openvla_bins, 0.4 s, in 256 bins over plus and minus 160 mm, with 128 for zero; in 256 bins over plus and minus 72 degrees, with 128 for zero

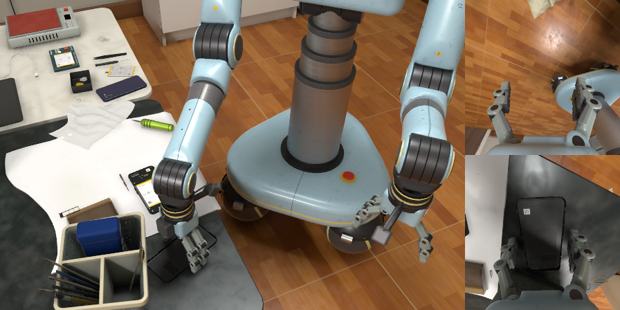R -109 213 1011, 0 73 69, 73 47 -50, 88. L 295 156 849, 5 65 75, -75 -48 46, 104. Camera 852, 0 -73 -69

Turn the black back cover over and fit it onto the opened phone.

128 126 126 128 127 129 167 128 128 128 128 128 128 255
